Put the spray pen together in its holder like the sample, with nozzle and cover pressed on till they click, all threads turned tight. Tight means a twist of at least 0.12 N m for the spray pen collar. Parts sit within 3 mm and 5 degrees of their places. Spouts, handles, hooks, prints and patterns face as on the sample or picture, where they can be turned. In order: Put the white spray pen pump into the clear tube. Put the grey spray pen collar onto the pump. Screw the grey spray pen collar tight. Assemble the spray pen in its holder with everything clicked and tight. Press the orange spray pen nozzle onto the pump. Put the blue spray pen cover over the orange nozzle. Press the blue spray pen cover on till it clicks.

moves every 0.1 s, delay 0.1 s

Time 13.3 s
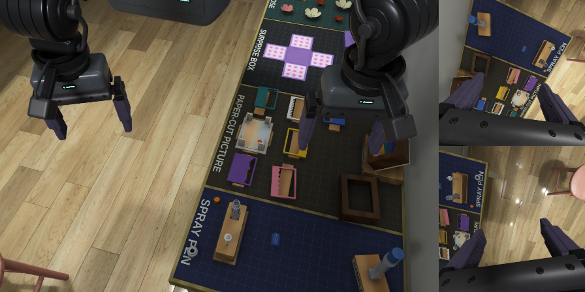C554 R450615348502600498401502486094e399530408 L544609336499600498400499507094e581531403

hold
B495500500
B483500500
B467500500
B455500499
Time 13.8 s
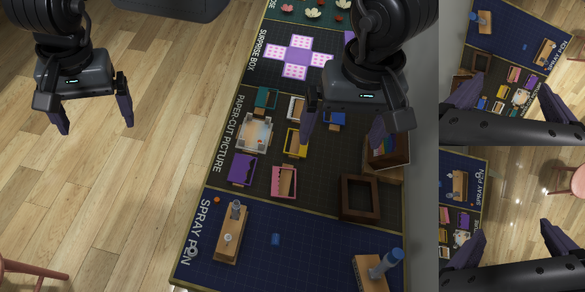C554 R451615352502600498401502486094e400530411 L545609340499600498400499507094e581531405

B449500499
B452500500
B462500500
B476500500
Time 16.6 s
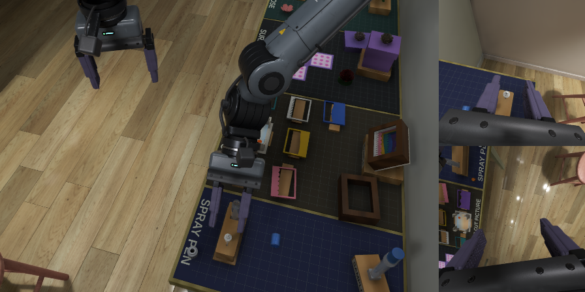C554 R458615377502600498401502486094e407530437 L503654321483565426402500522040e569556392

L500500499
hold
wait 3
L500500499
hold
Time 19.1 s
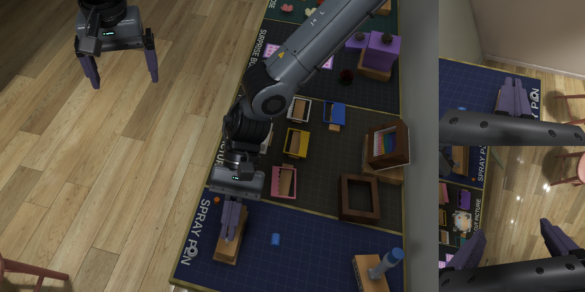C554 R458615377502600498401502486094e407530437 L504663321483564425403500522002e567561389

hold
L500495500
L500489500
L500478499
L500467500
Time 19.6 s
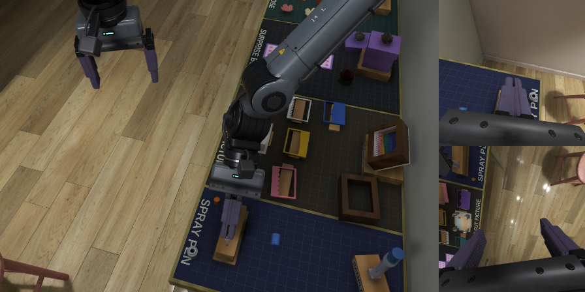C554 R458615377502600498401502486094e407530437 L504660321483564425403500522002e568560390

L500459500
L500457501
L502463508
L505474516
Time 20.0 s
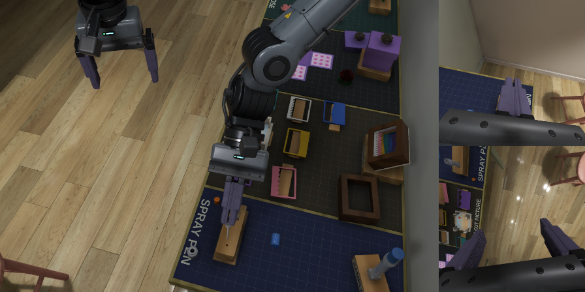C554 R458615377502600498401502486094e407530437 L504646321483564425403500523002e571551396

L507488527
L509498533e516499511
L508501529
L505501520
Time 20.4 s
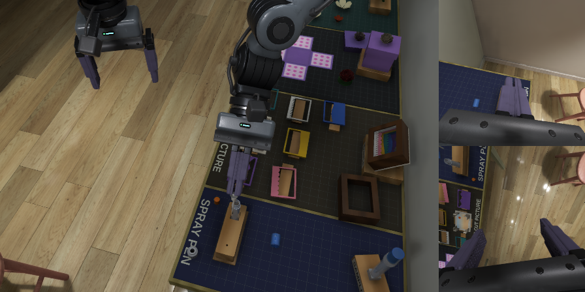C554 R458615377502600498401502486094e407530437 L507637332483564425403500522002e578547403

L503501510
L501501503
L500500500
hold
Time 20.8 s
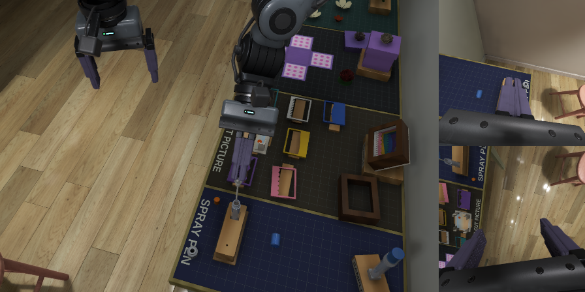C554 R458615377502600498401502486094e407530436 L508637337483564425403500522002e580547404

hold
L500504500
L500509500
L500518500
L500525500
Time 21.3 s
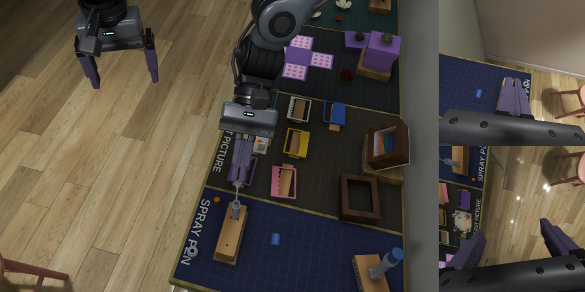C554 R458615377502600498401502486094e407530436 L508639338483564425403500522002e580548404

L500531500
L500532500
L500526500
L500519500
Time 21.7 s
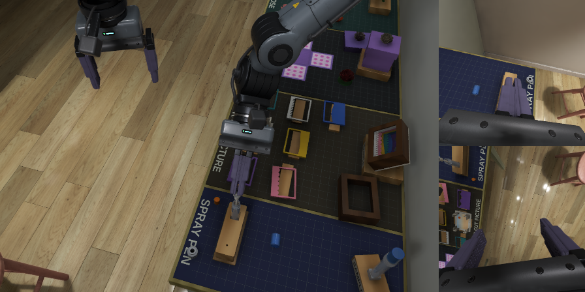C554 R458615377502600498401502486094e407530436 L508651337483564425402500522002e577554398

L500513501
L500508501500500500530
L500504500
hold
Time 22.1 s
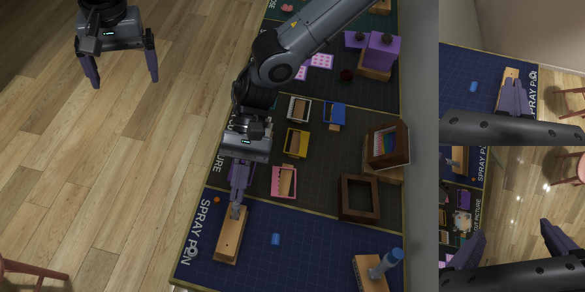C554 R458615377502600498401502486094e407530436 L508658338483564425403500522002e576558395

hold
hold
hold
hold
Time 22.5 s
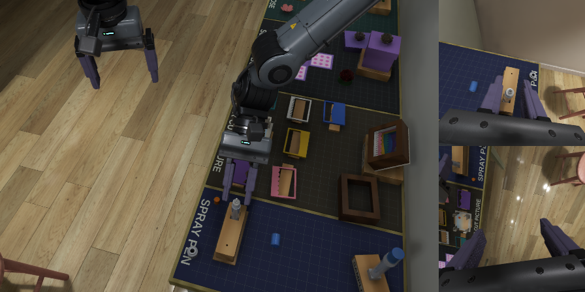C554 R458615377502600498401502486094e407530436 L508658337483564425403500522032e576558395

hold
L500493500
L500485500
L500475500
L500469500
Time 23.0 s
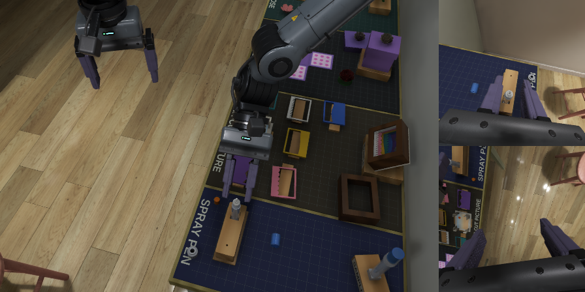C554 R458615377502600498401502486094e407530436 L508654337483564425403500522032e577556397

L500473500
L500482500
L500491500
hold
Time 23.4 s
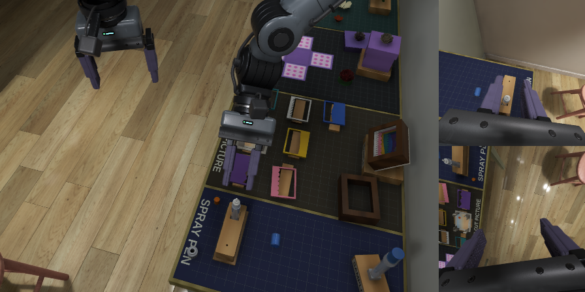C554 R458615377502600498401502486094e407530437 L508643338483564425403500522032e579550401

hold
hold
B505500500
B517499500
B532498500
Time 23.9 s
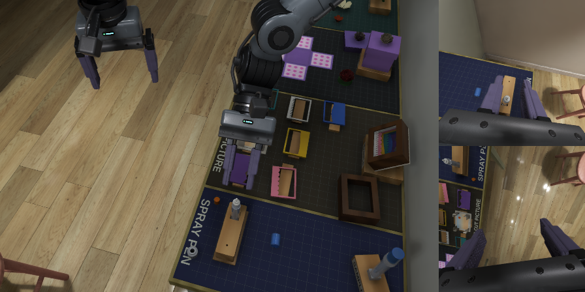C554 R458615376502600499401502486094e407530436 L508643337483564425403500522032e579550401

B544497500
B547497500
B542498500
B529499500
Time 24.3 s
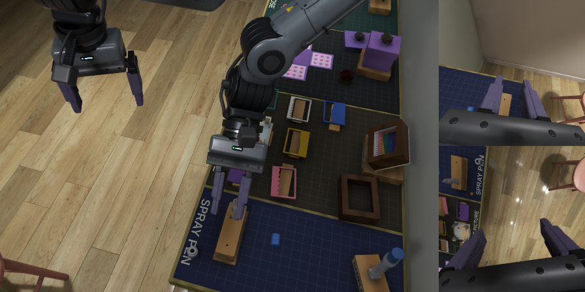C554 R453615362502600498401502486094e401530420 L503643323483564425403500522032e573550385

B512499500
hold
hold
hold
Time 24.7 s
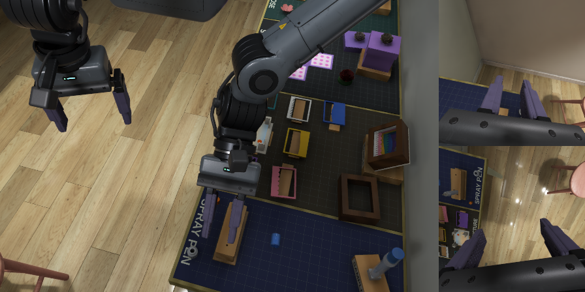C554 R449615352502600498401502486094e399530412 L500643313483564425403500522032e570550377

hold
hold
hold
L497500501501501499500
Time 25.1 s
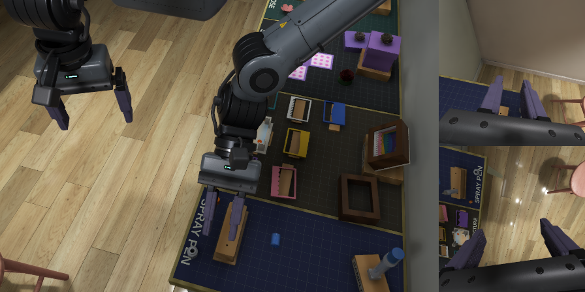C554 R449615353502600498401502486094e399530413 L500643314483564425403500522032e571550378

L493503502502502498504
L490510503505505497500
L489518505508508495500
L489522505509509494500
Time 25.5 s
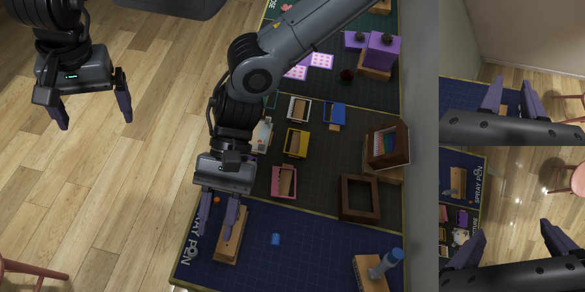C554 R449615353502600498401502486094e399530413 L497645315482568429404502526033e568549376

L489524505509510494500e492510490
L490524504510511494500e498516490
L491524505510511494500e495514490
L491524505510511495500
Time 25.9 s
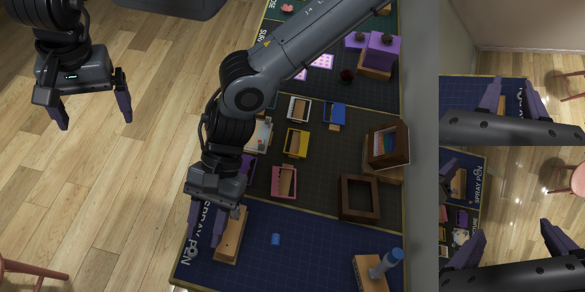C554 R449615353502600498401502486094e399530413 L493656317479579442409506541036e564553372

L491525505510511495500
L491525505509512496500
L491525505509512496500
L493524505509512496500
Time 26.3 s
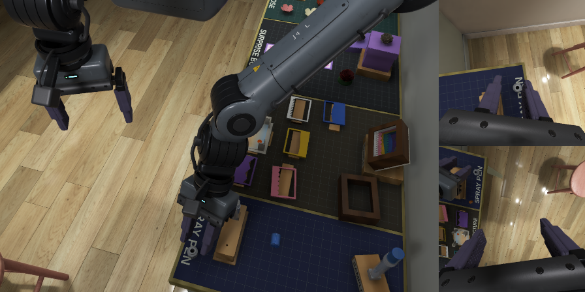C554 R449615353502600498401502486094e399530413 L489665318477587456417506555036e559557367

L493523505509511497500
L495519504507508498500
L497514502504505499500
L498507501502503500500
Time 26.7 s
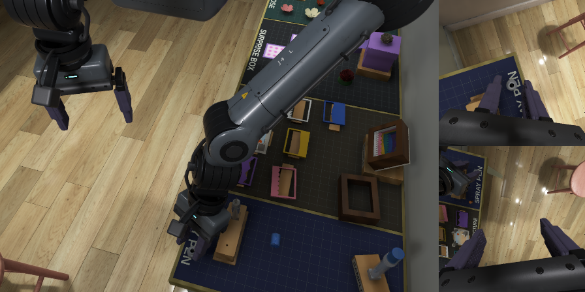C554 R449615353502600498401502486094e399530413 L486677321476593474429501570036e552561363

hold
L500500500
hold
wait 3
L501500501
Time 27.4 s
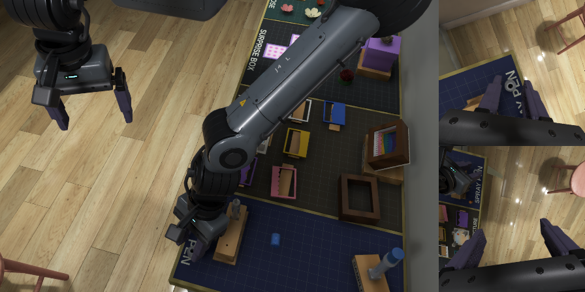C554 R449615353502600498401502486094e399530413 L485679321475594476430500572036e551562363

hold
L500500500
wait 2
L500505500
L500510500
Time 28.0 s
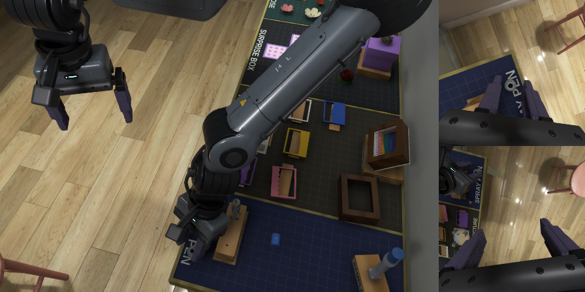C554 R449615353502600498401502486094e399530413 L485679321475594476430500572036e552562363

L500513500
L500514499
L501510500
L501505501
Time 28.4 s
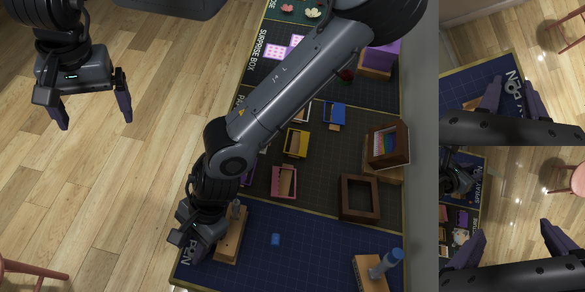C554 R449615353502600498401502486094e399530413 L485684321475594476430500572036e550565361

hold
hold
L500500500500500500464
hold
hold
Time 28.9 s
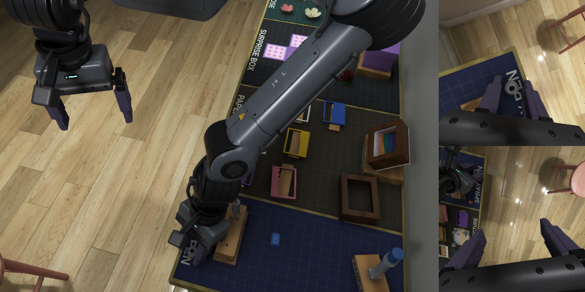C554 R449615353502600498401502486094e399530413 L485685321475594476430500572036e550566361

hold
hold
hold
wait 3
L500492500
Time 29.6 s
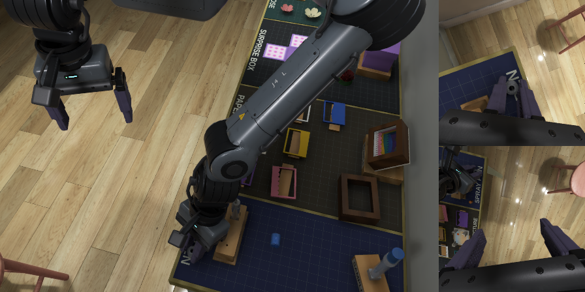C554 R449615353502600498401502486094e399530413 L485685321475594476430500572021e550566361

L501481501500499499500e508491505
L505469503500498499500e519487510
L509461506500497500500e524481515
L514461511e525479518
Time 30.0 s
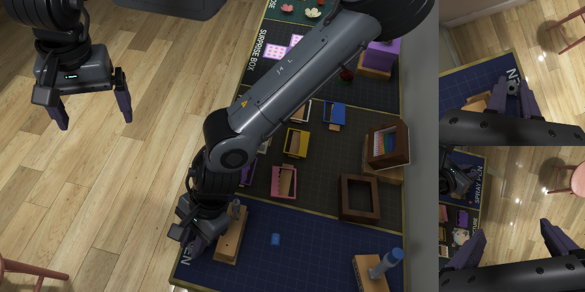C554 R449615353502600498401502486094e399530413 L486677322476594476429500571021e554562363

L519464514500498500500
L523469518500497500500
L527473520501497500500
L529479522501497500500
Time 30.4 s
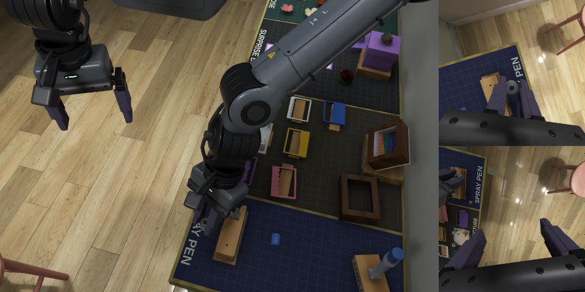C554 R449615353502600498401502486094e399530413 L493663327476594474427500568021e567554373

L529486522500497499500e530495526
L523494518e522498520
L515501512500499500500
L507507506
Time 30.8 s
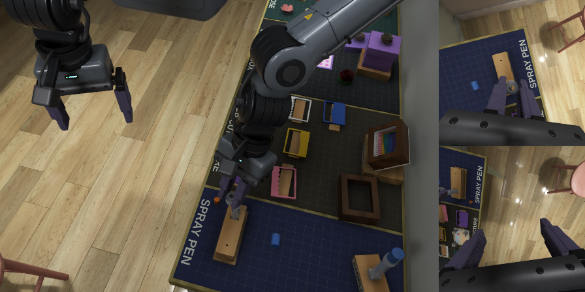C554 R449615353502600498401502486094e399530413 L506654337478594473424501565021e580552384

L502512502
L500511500
L500508499
hold
